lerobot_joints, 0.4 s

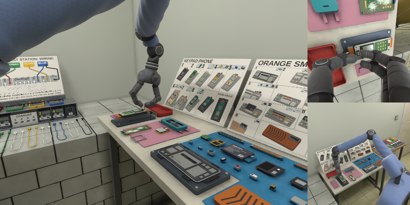R joints 121 13 -121 91 -64 44 11, 746 35 58, -25 9 -96, -88 39 26, 8, tips 0 -16 158, 15 15 161, -15 14 160. Torso joints 459. Base. Camera 209 -685 303, 62 74 -25, 76 -65 -3
{"j1.pos": 120.6, "j2.pos": 13.0, "j3.pos": -120.7, "j4.pos": 91.4, "j5.pos": -64.0, "j6.pos": 44.1, "j7.pos": 11.4, "grip.pos": 5, "thumb_x.pos": 0.0, "thumb_y.pos": -15.7, "thumb_z.pos": 158.5, "index_x.pos": 15.2, "index_y.pos": 15.4, "index_z.pos": 160.7, "middle_x.pos": -15.2, "middle_y.pos": 14.0, "middle_z.pos": 159.7, "t1.pos": 459.5, "forward.pos": 0.0, "left.pos": 0.0, "turn_left.pos": 0.0}

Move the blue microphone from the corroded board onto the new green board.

{"j1.pos": 120.9, "j2.pos": 13.4, "j3.pos": -120.5, "j4.pos": 92.4, "j5.pos": -64.2, "j6.pos": 43.7, "j7.pos": 11.9, "grip.pos": 5, "thumb_x.pos": 0.0, "thumb_y.pos": -15.5, "thumb_z.pos": 158.4, "index_x.pos": 15.2, "index_y.pos": 14.2, "index_z.pos": 159.6, "middle_x.pos": -15.2, "middle_y.pos": 14.7, "middle_z.pos": 160.3, "t1.pos": 459.5, "forward.pos": 0.0, "left.pos": 0.0, "turn_left.pos": 0.0}
